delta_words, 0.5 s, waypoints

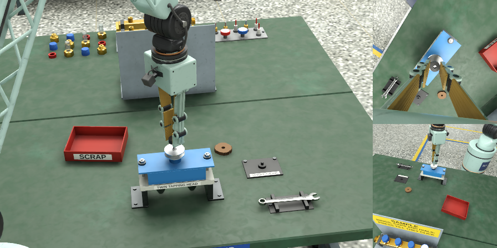R -62 925 1300, 0 100 0, -59 0 81, 28. Base. Camera 1137, -2 57 82, 100 3 0

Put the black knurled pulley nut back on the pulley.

R down 17 tipaway 0 close 28 B500500500
